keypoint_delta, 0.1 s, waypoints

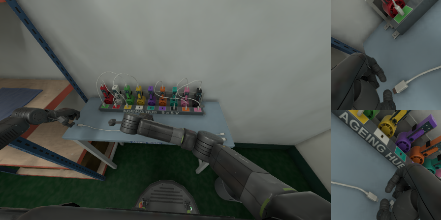R -115 549 342, 10 99 -1, 10 -1 99, 5, tips 18 33 106, 18 61 108, 6 44 74, -10 40 66, -22 39 59. L -538 549 377, -10 100 1, -11 0 -99, 7, tips 18 -31 106, 18 -63 108, 6 -43 74, -10 -40 66, -21 -39 59. Base. Camera 580, 0 76 65, 100 0 0

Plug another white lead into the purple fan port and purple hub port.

R488536501500501495501501504t500500500i500500500m500500499r500500499l500500500 L514537497500499495501499504t500500500i500500500m500500501r499500500l500500499 B500501500
